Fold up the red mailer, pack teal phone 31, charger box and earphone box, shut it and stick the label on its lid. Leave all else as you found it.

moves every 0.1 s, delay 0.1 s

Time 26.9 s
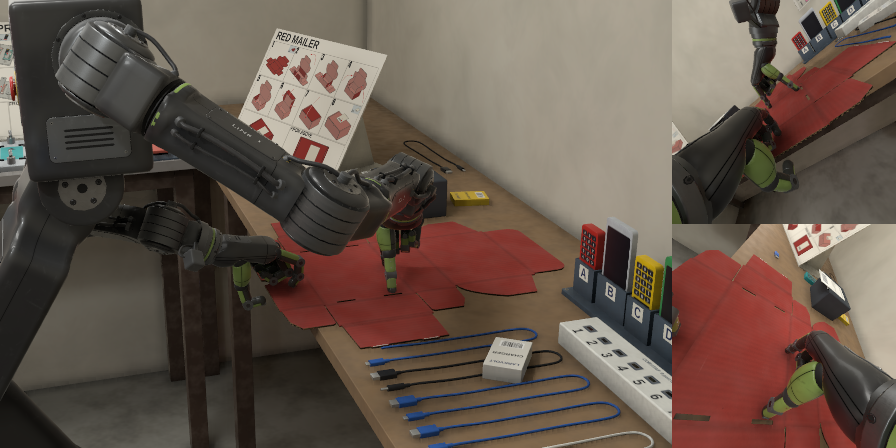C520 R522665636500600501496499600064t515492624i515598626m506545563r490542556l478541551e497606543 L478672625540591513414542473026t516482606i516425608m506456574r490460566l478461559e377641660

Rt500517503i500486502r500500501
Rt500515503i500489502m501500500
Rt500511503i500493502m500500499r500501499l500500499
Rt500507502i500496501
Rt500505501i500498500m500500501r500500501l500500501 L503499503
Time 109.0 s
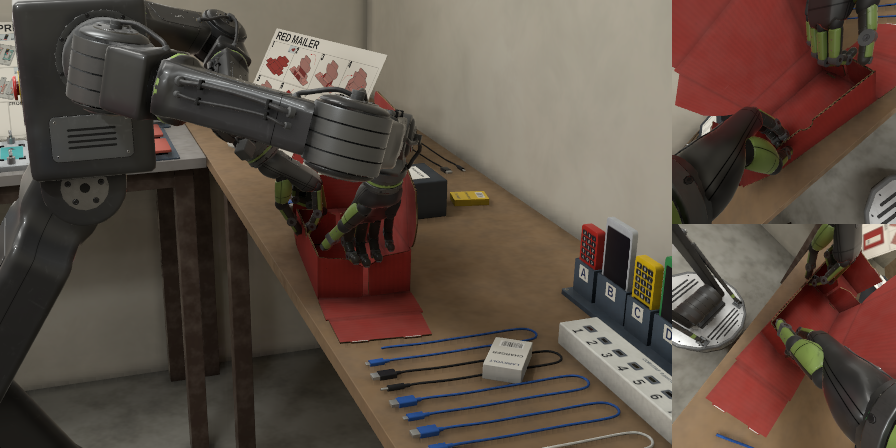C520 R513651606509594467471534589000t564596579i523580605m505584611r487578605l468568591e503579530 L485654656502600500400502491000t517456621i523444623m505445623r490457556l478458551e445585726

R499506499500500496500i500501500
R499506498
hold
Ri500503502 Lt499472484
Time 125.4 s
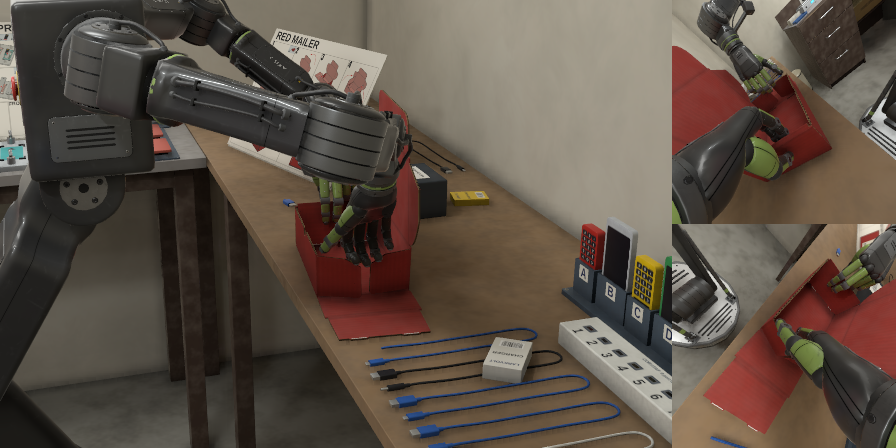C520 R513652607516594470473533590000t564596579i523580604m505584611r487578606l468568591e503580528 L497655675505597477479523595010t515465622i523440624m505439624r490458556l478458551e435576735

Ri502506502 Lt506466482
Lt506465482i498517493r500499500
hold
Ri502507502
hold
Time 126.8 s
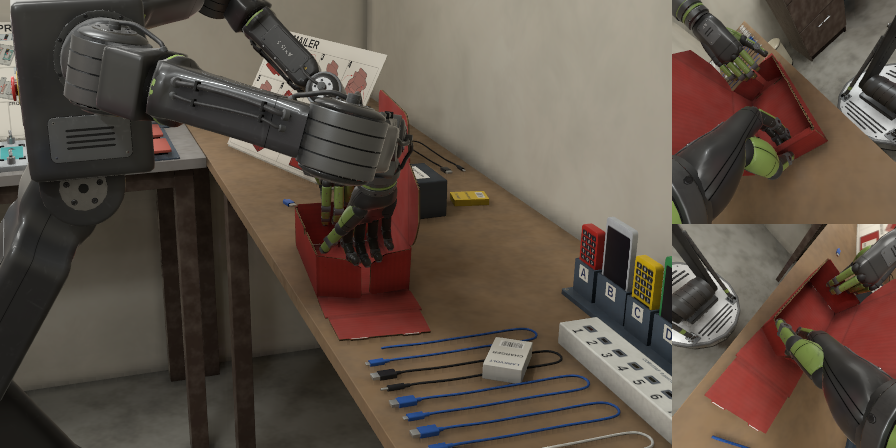C520 R513652606515594470473533590000t564596579i523580605m505584611r487579606l468568591e503579528 L498655674498599510478490597007t515464622i524442624m506441622r490457556l478458551e447562728

L500503499514500502500
L500503500507500501500
Rr497506503
Ri502508502 L500502501t506465480m499511496
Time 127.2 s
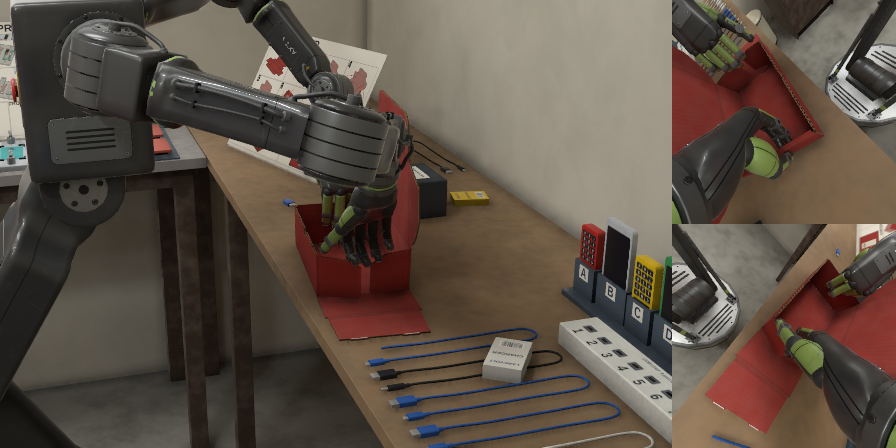C520 R513652606515594471473532591000t564596579i523580605m505584611r486579606l468568591e503580528 L497655674494596527479472594006t516464622i523443623m506442622r490457556l478458551e453556722

hold
hold
Rr497506503
L500502500499500500500e498507503
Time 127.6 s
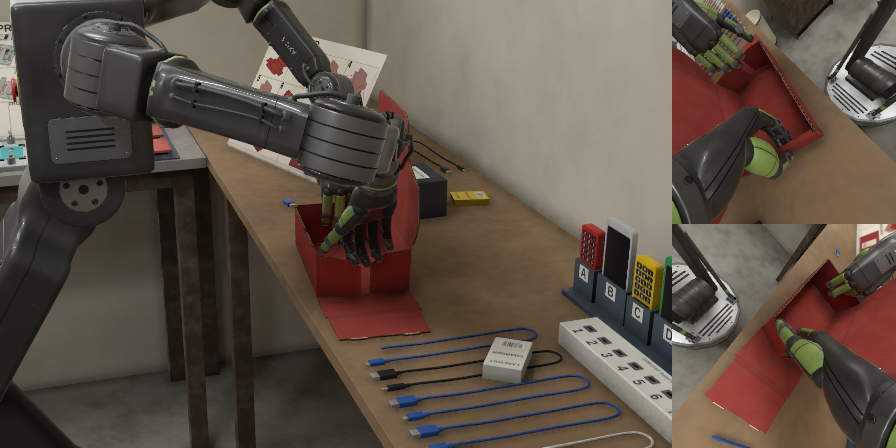C520 R513652606515594471473533590000t564596579i523580605m505584611r486579606l468568591e503580528 L497655674494596527480472594006t515464622i523443623m506441622r490457556l478458551e453556722

L500501500492500499500e487519514
Rr498505503 L500501500486499497500t506466481i497512495m499509496e476528522
L499500500483499496500t506468483i498511496m500508497
L499500499483500496500t505471485i498510496m500507497
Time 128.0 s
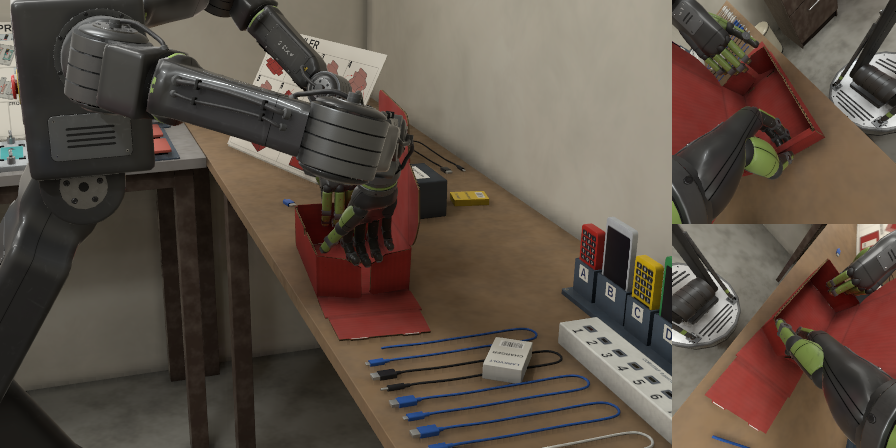C520 R513652606515594471472533590000t564596579i523580605m505584611r487578606l468568591e503579528 L497655675496599517479483596005t515463622i523443623m506442622r490457556l478458551e447563728

L500499499482500496500t505474487i499510496m500506497
L499499498482500496500t505477489i498509496m499506497
Rr497507503 L499499498482500496500t505478490m500505497
L500498498483500497500t505478490m500507497
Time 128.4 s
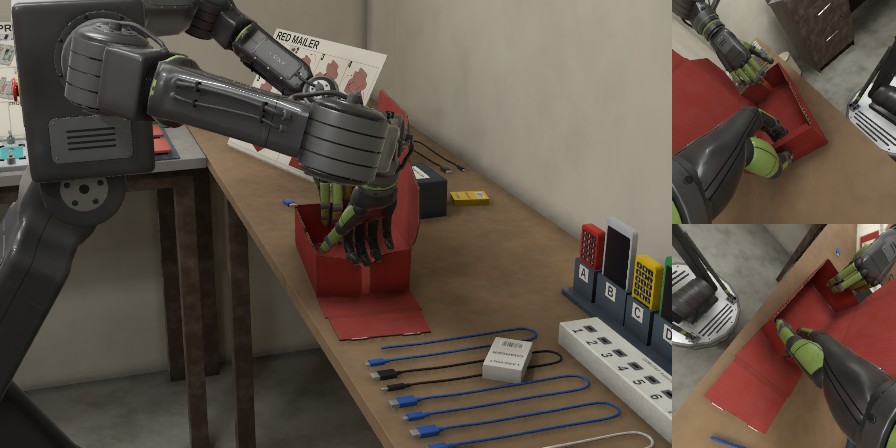C520 R513652607515594470473533590000t564596579i523580605m505584611r487577606l468568591e503580528 L497655675502600491478509597005t515462621i523442624m506441623r490457556l478458551e437574734

Ri502508503 L501498497490500498500t506470484i498515493m500512494
Lt506470483i498516493
Rr496507502 Lt506467482i498520492m499516492
Lt506468483
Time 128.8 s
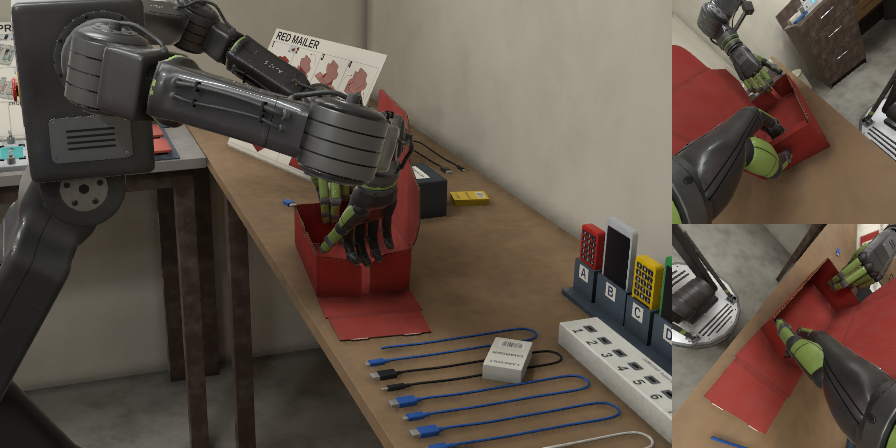C520 R513652606515594470473533590000t564596579i523580605m505584611r487578606l468568591e503580528 L497655675505597477478523595004t515460621i522441624m507440624r490457556l478458551e432580735

Rr496507502
hold
hold
Ri503508503
L501499494504500501500
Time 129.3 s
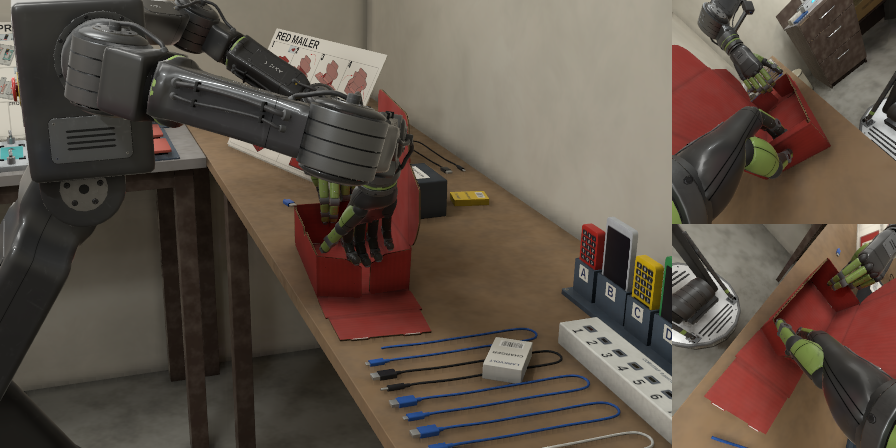C520 R513652606515594470473533590000t564596579i523580605m505584611r487579606l468568591e503580528 L497655675505597477478523595004t516460621i523442625m508441624r490457556l478458551e432580735

L501500494512500503500
Rr496506503 L501500494516501504500
L501500494518501504500
L501501495518500504500
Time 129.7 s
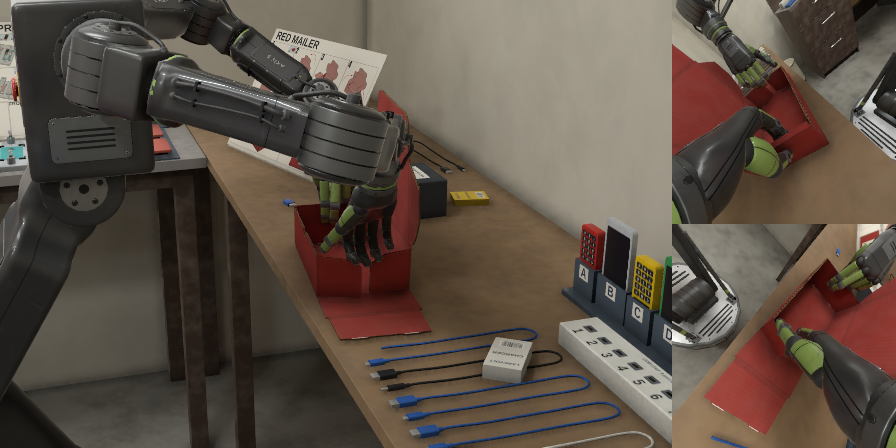C520 R513652606515594470473533590000t564596579i523580605m505584611r487579606l468568591e503580528 L497655675502600491478509597003t516461621i523443624m508442623r490457556l478458551e436575734

Ri503508503 L501502496518500503500
Rr497505503 L500505498516500503500t506465480i498516492m497513493
L500508499513500503500
L500508500509500502500e514495489
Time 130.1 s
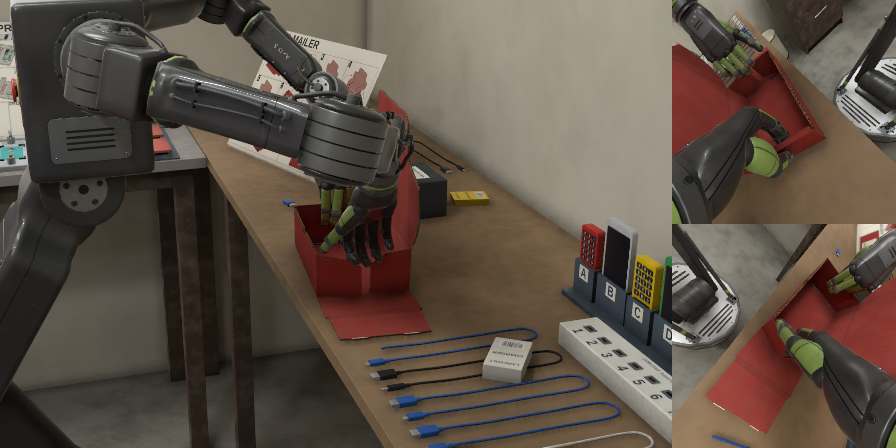C520 R513652606515594470473533590000t564596579i523580605m505584611r486579606l468568591e503580528 L497655675497599513478486597003t516462622i523444624m508443623r490457556l478458551e446564728

Li496514494m498512495
hold
hold
Lt505465480i497515493m500514493
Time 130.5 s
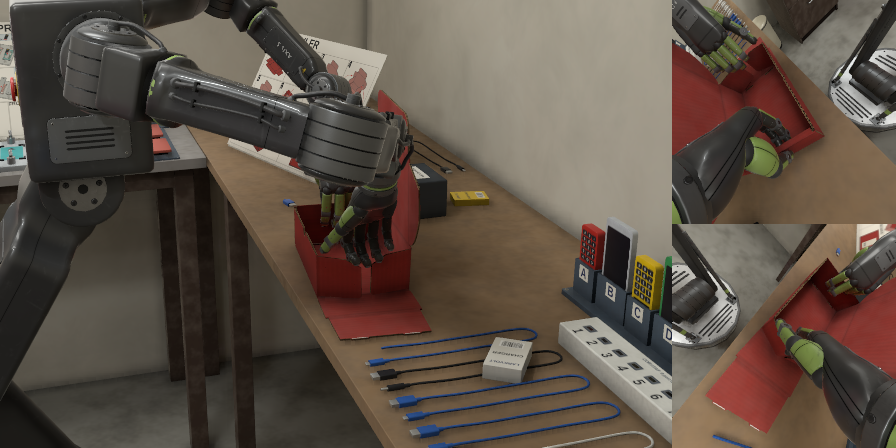C520 R513652606515594470473533591000t564596579i523580605m505584611r486578606l468568591e503580528 L497656675495597523478477595003t515462622i523445623m505443622r490457556l478458551e449562726

Ri503509503
hold
L500508503496500499500
Rr498505502 L500509504489500498500
L499511505485500497500
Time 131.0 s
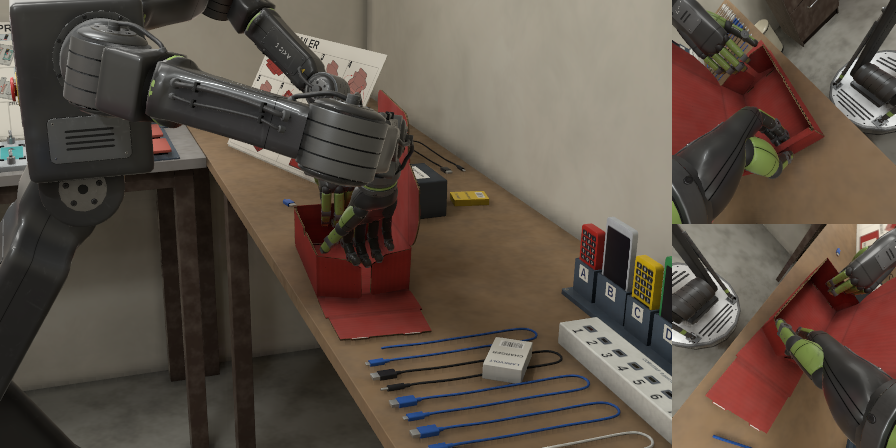C520 R513652606515594470473533591000t564596579i523580605m505584611r486578606l468568591e503580528 L497656675496598520478479595003t515462622i522445623m505443622r490457556l478458551e448563727

L499512505483500497500
L499515505483500497500
L499518505484500497500
L500518504489500498500
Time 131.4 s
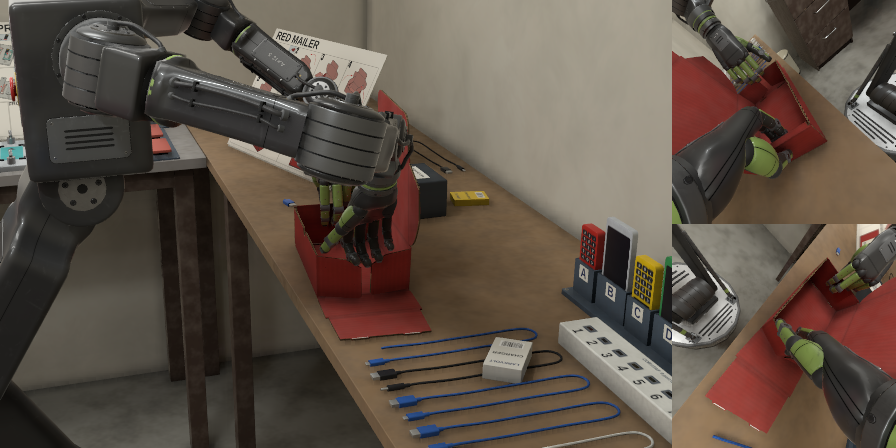C520 R513652606515594470473533591000t564596579i523580605m505584611r487578606l468568591e503580528 L497656675502600493478507597002t515460621i522444623m505443623r490457556l478458551e438574733

hold
L500518500504500502500
L501518498511500503500
Ri502509503 L501519496516500504500t505469483
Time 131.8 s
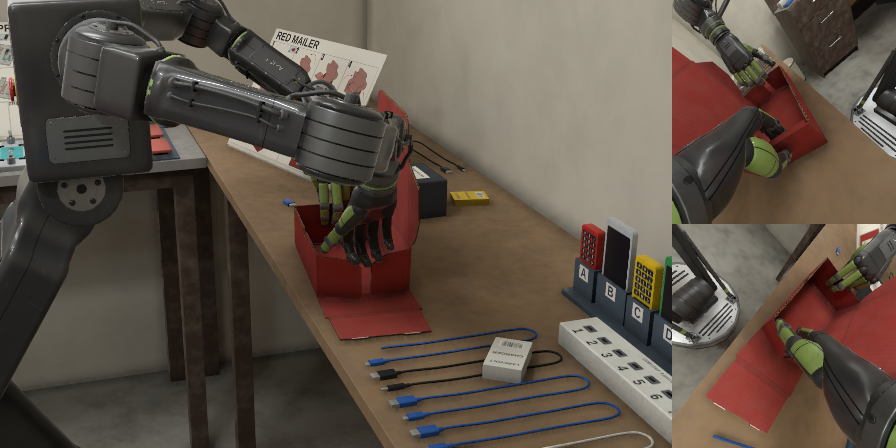C520 R513652606515594470473533591000t564596579i523580605m505584611r487578606l468568591e503580528 L497656676503599488478512597002t515459621i522443623m505442623r490457556l478458551e435578734

L501520496517500505500
L501519497512500504500
L500517500506500502500
L500516501t506464481
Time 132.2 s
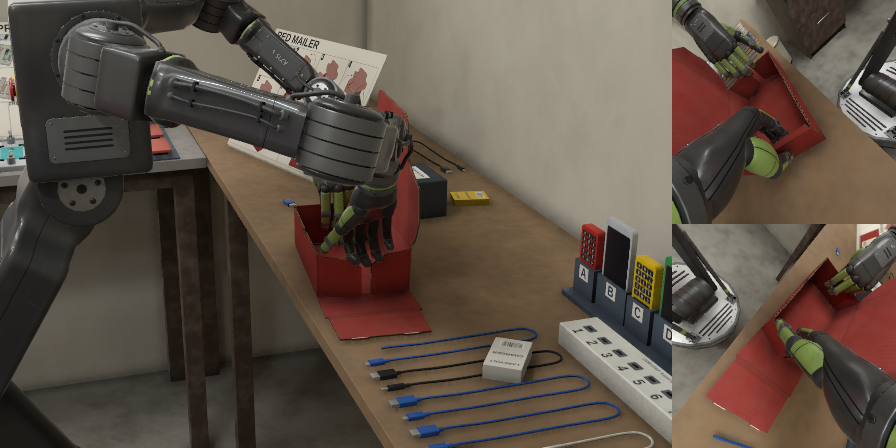C520 R513652606515594470473533591000t564596579i523580605m505584611r486578606l468568591e503580528 L497657674499600509478491597003t515463622i522446622m505445621r490457556l478458551e443570730

Rr499505501
hold
hold
Ri503509502r499503502
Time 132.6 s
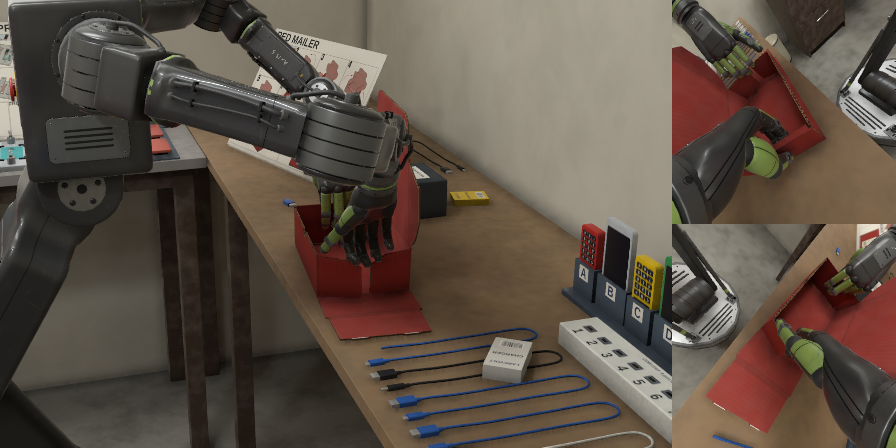C520 R513652606515594470473533591000t564596579i523580605m505584611r487580606l468568591e503580528 L497658674499600510478490597003t515464622i522446622m505445620r490457556l478458551e444569730

hold
L500515502499500501500
L499515503493500500500
Rr498503502 L499514505487500499500
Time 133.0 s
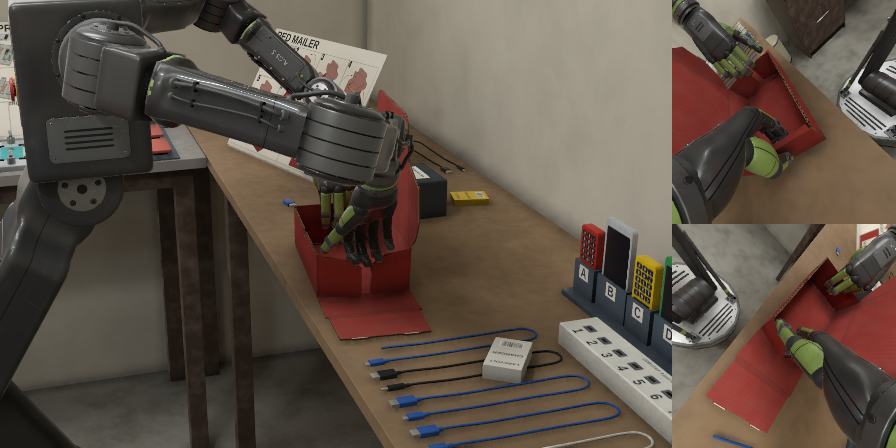C520 R513652606515594470473533591000t564596579i523581605m505584611r487579606l468568591e503580528 L497658674499600508479492597003t515464622i522446622m505446620r490457556l478458551e444569730

Ri502508503 L499514506485499498500
L498514506484499498500
L498514507484499498500
L499514507485499499500
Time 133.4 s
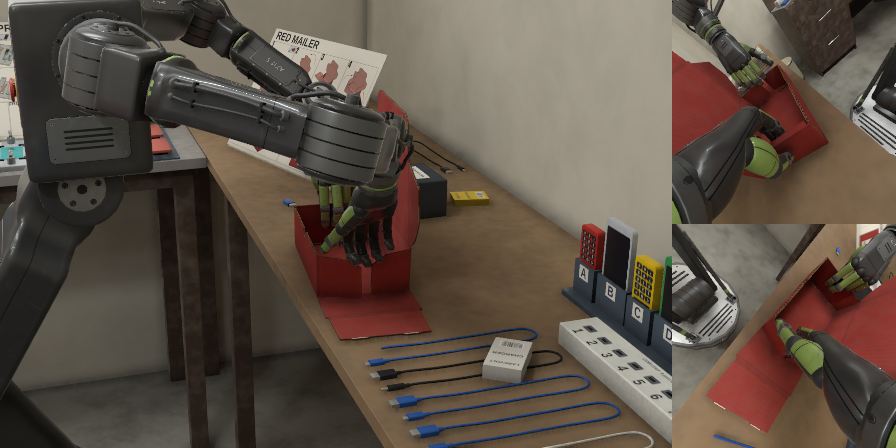C520 R513652606515594470473533591000t564596579i523581605m505584611r487578606l468568591e503580528 L497657675505599487480513597003t515464623i522446623m505446622r489455557l478458551e436578734

L499514506490498500500
Lr500501499
Ri502507504r499504502
hold
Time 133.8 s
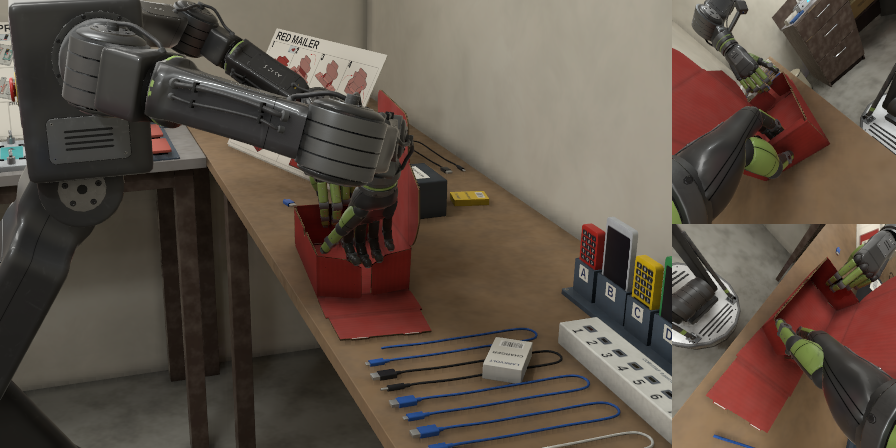C520 R513652606515594470473533591000t564596579i523581605m505584611r487578606l468568591e503580528 L497657675508597478481523595003t515463622i522445623m505445623r489455558l478458551e432582735

hold
L499515503500498504500
L500516501506498505500
L500517500511498506500
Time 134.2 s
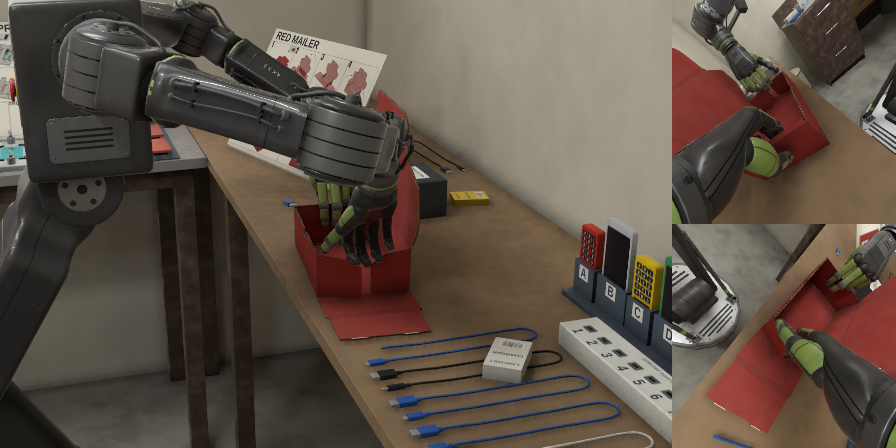C520 R513652606515594470473533591000t564596579i523580605m505584611r487578606l468568591e503580528 L497657675508598480481521596003t515463622i522445623m505444623r489454558l478458551e432582735

L500518499513498507500
Ri503508502 L500519499514499507500
L500520498515499507500r500501500
L500520498516499507500
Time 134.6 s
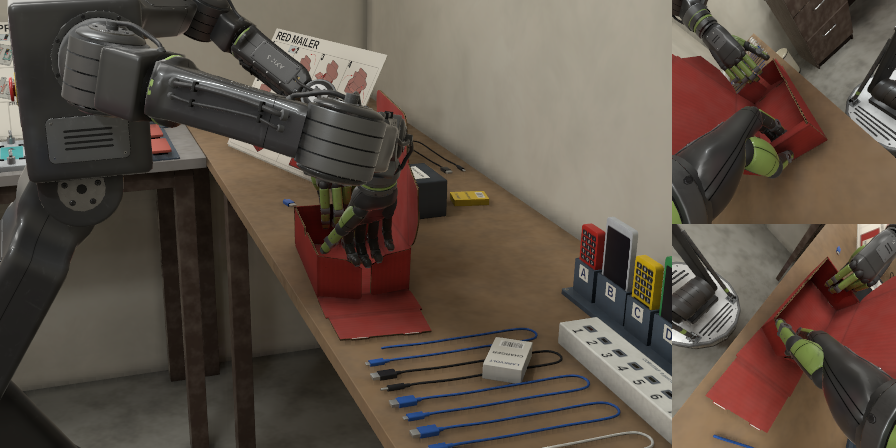C520 R513652606515594470473533590000t564596579i523580606m505584611r487578606l468568591e503580529 L497657675503600500479500598003t515462622i522445623m505444622r490456555l478458551e438575733

L500520498516499506500
L500519500514500505500
L499517501508500504500
L499516503
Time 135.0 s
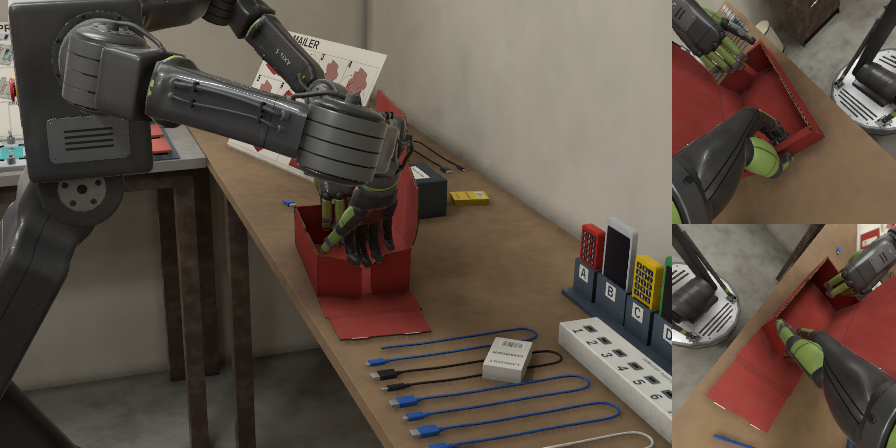C520 R513652606515594470473533591000t564596579i523580605m505584611r487578606l468568591e503580528 L497659674497598519478481596003t515465623i522447621m505446620r490457556l478458551e448566727

hold
Ri503508502
hold
Ri503509501
Rr498505502 L499514504498499501500
L498508505492500499500i499511496m501510496
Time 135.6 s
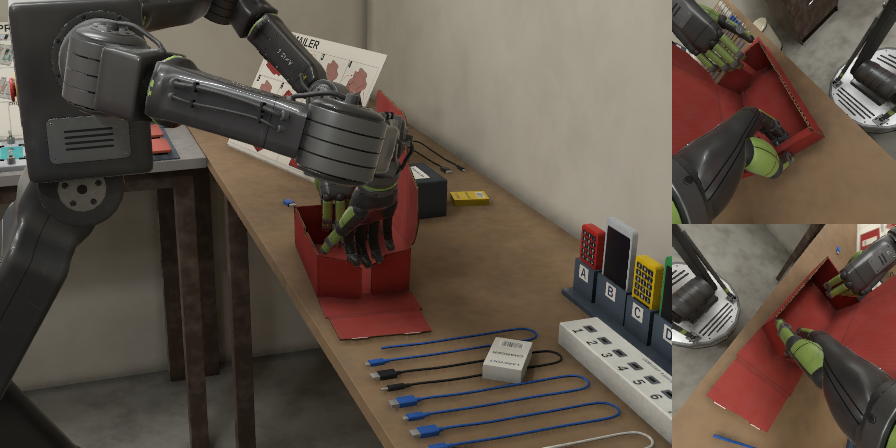C520 R514652606515594470473533591000t564596579i523580605m505584611r487578606l468568591e503580528 L497659674496598521479478595003t515466623i522448621m505446620r490457556l478458551e450565726

Ri503508502 L498502506486500498500t504466483i499509497m501508497
L498499506485500498500t503471487i499507498m500506498
Ri503507502r497506502 L498497504488499498500t502482494i499504499m499503499
L499496503t500496499i500502499m500501499
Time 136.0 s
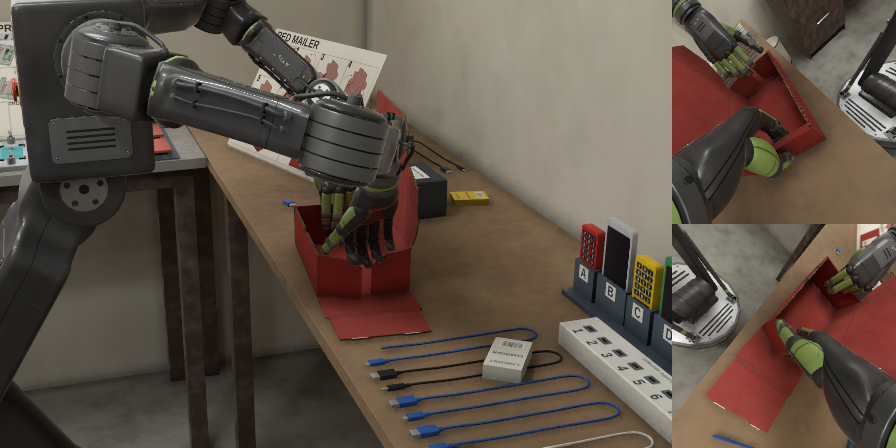C520 R514652606515594470473533591000t564596579i523581604m505584611r488577605l468568591e503580528 L497658674499600506479494598004t516465623i523446623m507446622r489456556l478458551e442571731

Ri503507503r497507503 L500496501t500501500i500500499m500500499
Ri502506503 L501496500t500503499i500498499m500498499
L500496501t500503499i500497499m500497499
Rr497508503 L500497501499500500500i500498500
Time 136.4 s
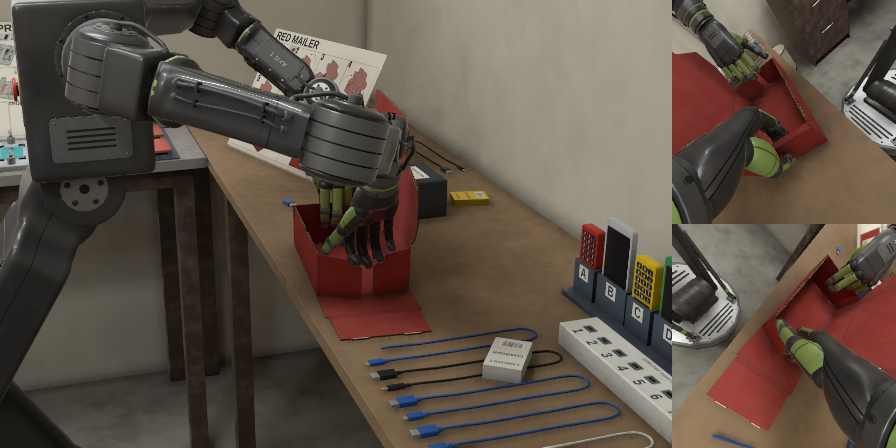C520 R514652606515594470473533590000t564596579i524581605m505584611r487577605l468568591e503580528 L497657675500600501478499598007t516467624i523445623m506444622r490456556l478458551e440572732

hold
Rr497508504
Rr498509504 Li500502499
hold
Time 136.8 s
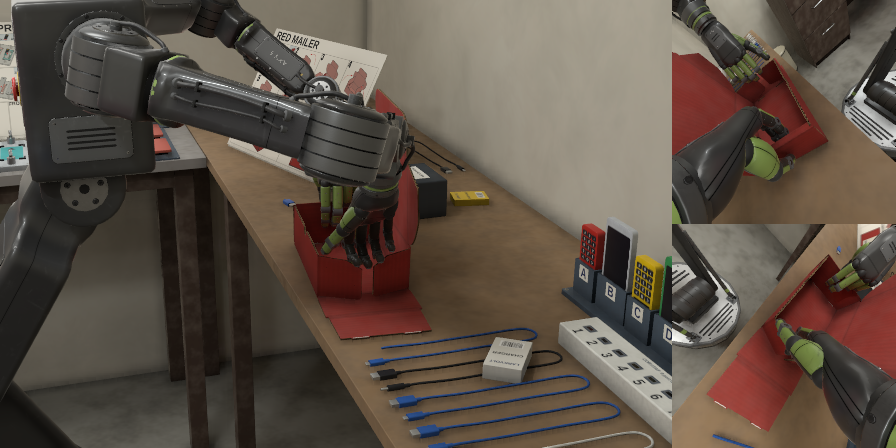C520 R514652606515594470473533590000t564596579i523580605m505584611r486577605l468568591e503580528 L497656675500600500478500598013t516469623i523441623m507440622r490457556l478458551e439572733

hold
L499499501493500498500t500499501i500496502m500496503r500503510l501503508
Rr497509504 L498498502487499497500t501488497i499500500m499501501r500503507l501503506
Rr497510504 L497498503484499496500t502474491i498508498m499508498r500501503l500501503
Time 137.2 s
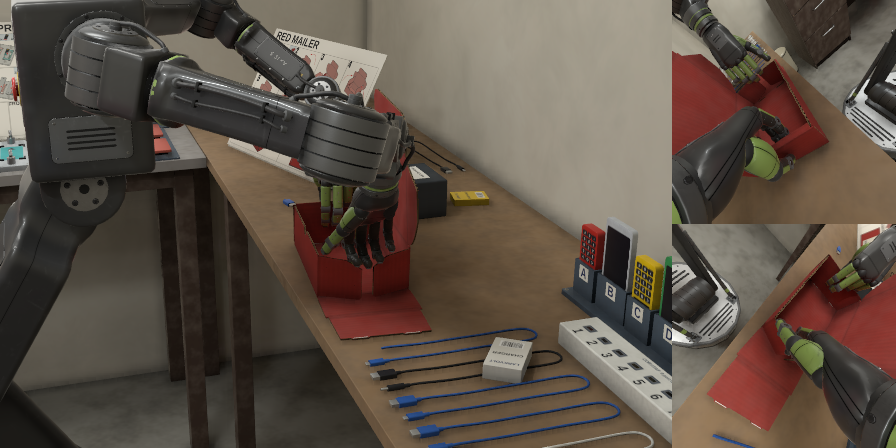C520 R514652606515594470473533590000t564596579i523580605m505584611r487577605l468568591e503580528 L497656674500600499478501598013t516469623i523441623m507440622r490457557l478458552e438574733

L497498502485499496500t505462481i497517493m499517492r500500497l500500498
L498499500490499498500i498515494r500500497
L499499498t506466481i499515494m499514493r500499497l501499498
Li499515494m499515492l501499498
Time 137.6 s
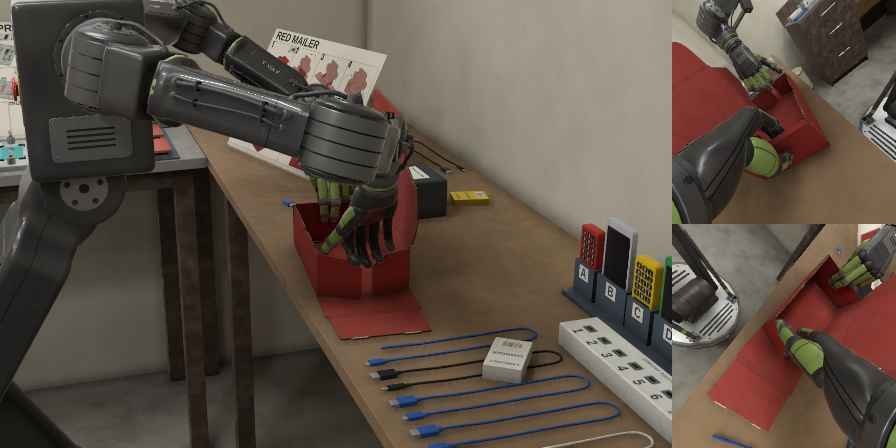C520 R514652606515594470473533590000t564596579i523580605m505584611r487577606l468568591e503580528 L497655676506597478477523595004t515462622i522444623m506443622r490459561l478461555e431581736

Lt505467482r500499497l501499498
Rr497510503 Ll500499498
hold
Rr497511503 Lr500499498l500499498
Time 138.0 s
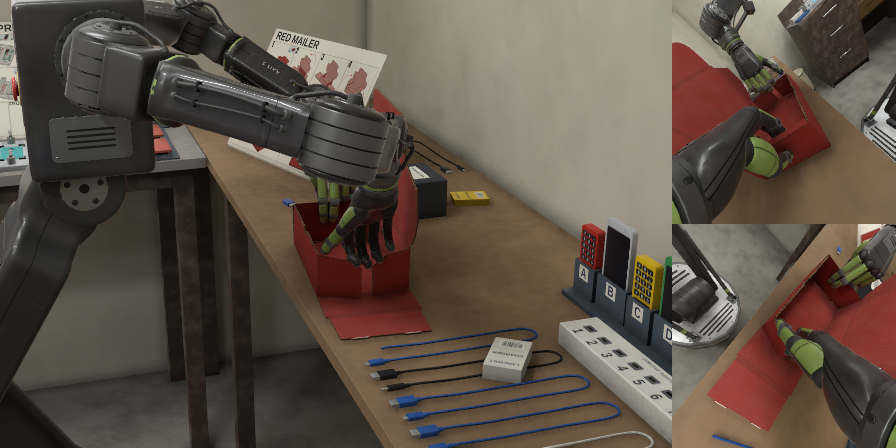C520 R514652606515594470473533590000t564596579i523580605m505584611r487578606l468568591e503580528 L497655676506597477477524594003t516462622i524444623m508443623r490458558l479459552e431581736

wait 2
Rr496510503
Ri502508502
L499500496501501501500
L499500495507501502500
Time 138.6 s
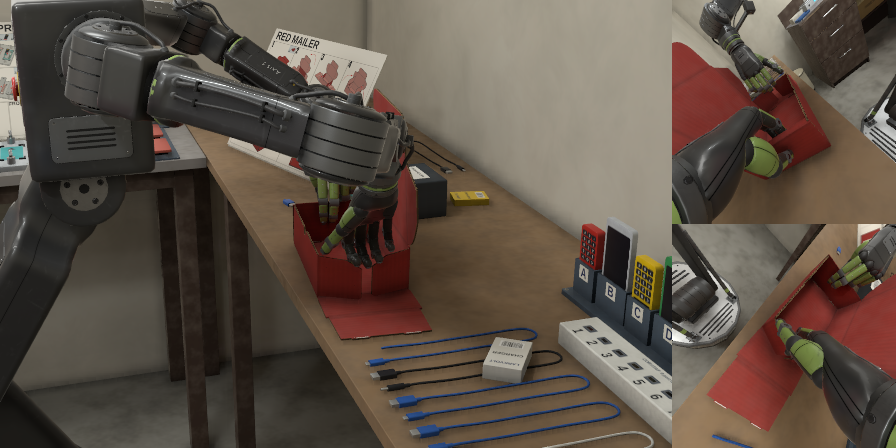C520 R514652606515594470473533590000t564596579i523580605m505584611r487579606l468568591e503580528 L497655676506597477477524594003t516462622i524444623m508443623r490457556l478458551e431581736

L499501495513500503500
Rr496509504 L499500494517500504500
L500501495518500505500
L500501495518500505500t505466481
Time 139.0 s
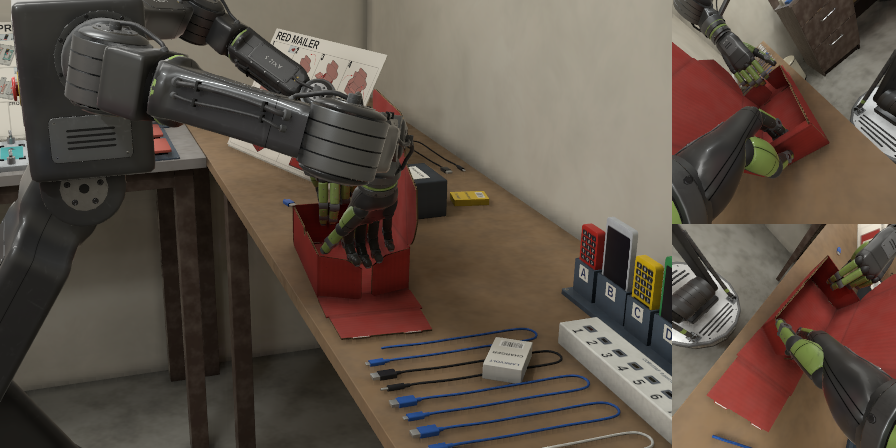C520 R514652606515594470473533590000t564596579i523580605m505584611r487579606l468568591e503580528 L497656675502600493476507597003t516462622i524445623m508444622r490457556l478458551e436575734

L500502496518500504500
Ri503507502 L500503498516501503500
L500505499512500503500t506464480i497511495m498512494
L499506501507500502500
